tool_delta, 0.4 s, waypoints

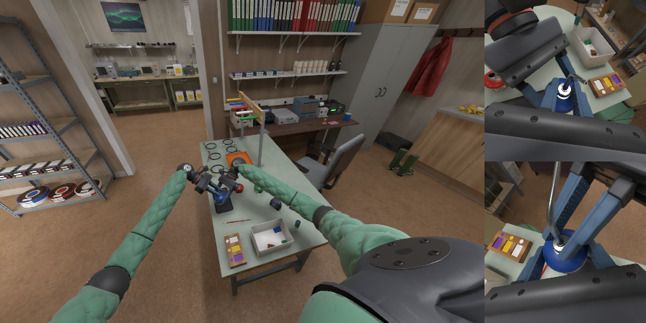R -125 706 606, -51 66 -54, -73 0 68, 69. L -127 667 607, 80 57 -17, -22 1 -98, 23. Camera 857, 0 60 80, 100 0 0

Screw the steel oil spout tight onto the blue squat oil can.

R500500499514500487490 L500500499485500510494
